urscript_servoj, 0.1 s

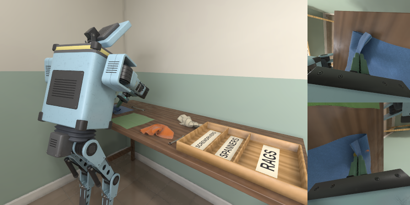R joints 82 -2 -72 58 97 -96 -13, 420 80 891, -57 27 -77, -74 23 63, 2. L joints 103 24 -112 59 110 -105 -75, 480 268 889, -61 18 -77, 73 -24 -64, 2. Torso joints 467. Base. Camera -687 -756 1246, 90 38 -22, 40 -92 2
servoj([1.4382, -0.0299, -1.2628, 1.0062, 1.6958, -1.6833, -0.2319]) # right
rq_move(251) # right
servoj([1.8040, 0.4230, -1.9502, 1.0266, 1.9143, -1.8328, -1.3059]) # left
rq_move(251) # left
set_torso([0.467])
set_base([0.000, 0.000, 0.0000])

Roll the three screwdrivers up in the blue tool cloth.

servoj([1.4379, -0.0415, -1.2519, 0.9464, 1.7083, -1.6938, -0.2725]) # right
rq_move(255) # right
servoj([1.7812, 0.3704, -1.9469, 0.9153, 1.9234, -1.8713, -1.3536]) # left
rq_move(255) # left
set_base([0.000, 0.000, -0.0002])
